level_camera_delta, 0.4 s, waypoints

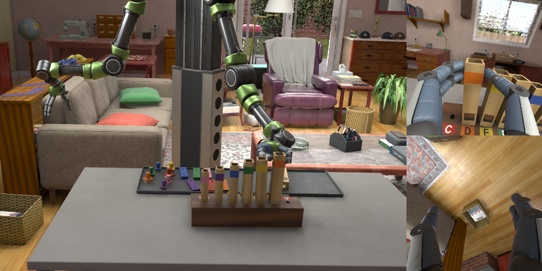R -730 608 2234, 0 100 0, -53 0 -85, 126, tips 0 -75 146, 12 74 147, -12 74 147. L 256 500 1350, 7 -10 -99, -100 -4 -7, 34, tips 0 25 145, 12 -25 146, -12 -26 146. Base. Camera 722, 1 31 95, 100 -3 0

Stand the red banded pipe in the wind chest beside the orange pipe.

R500500500500500500500 L509507567498529461503t500501500i500499500m500499500 B500500500
